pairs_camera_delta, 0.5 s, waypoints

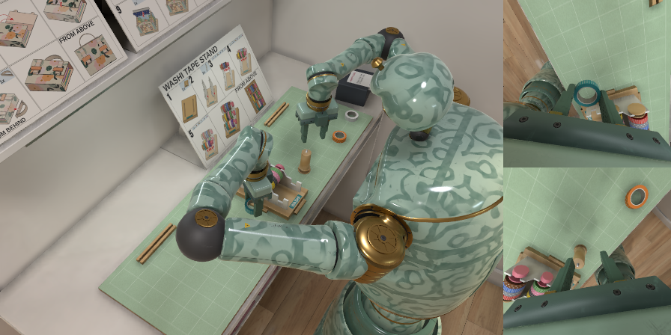R 184 -94 1347, -1 68 73, 96 -20 19, 48. L 5 95 1153, 0 69 72, -41 -66 63, 44. Base. Camera 1048, 0 -68 -73

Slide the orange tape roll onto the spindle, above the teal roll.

R: position x=+81 y=-95 z=+62 rotation rx=-0.2 ry=+15.4 rz=+16.3 | L: position x=+97 y=-127 z=+115 rotation rx=+0.2 ry=+13.0 rz=+13.7 grip=-10 | base forward=+0 left=+0 turn_left=+0.0
